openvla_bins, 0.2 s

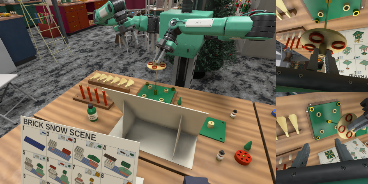R -37 -274 883, 36 84 41, 84 -11 -53, 60. L 106 -174 861, -49 86 13, 61 44 -66, 16. Base. Camera 606, -3 -82 -57

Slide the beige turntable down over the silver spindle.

128 128 128 128 128 128 139 129 136 134 128 128 128 0 128 128 128
